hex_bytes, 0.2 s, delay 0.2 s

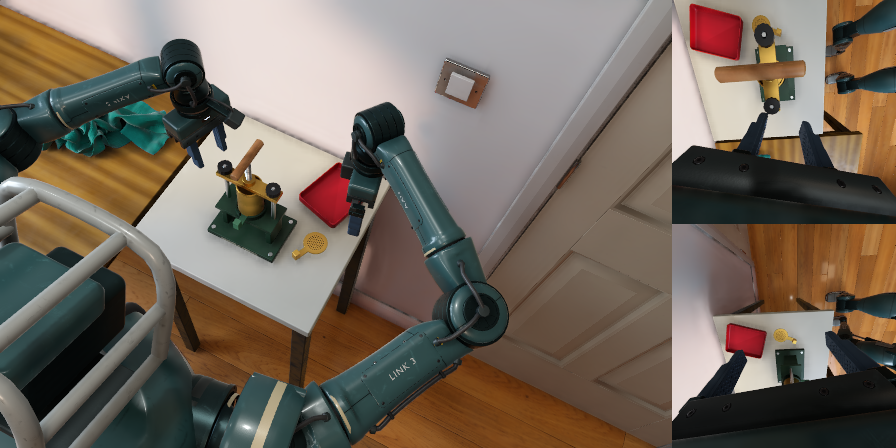R 122 869 541, 1 100 -1, -27 0 -96, 110. L -159 878 640, 10 99 -6, -69 3 -73, 45. Base. Camera 1138, 7 87 49, 100 -9 0

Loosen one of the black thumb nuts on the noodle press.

80080080080080080000080E7CD83A7E57B8BBE978800800800
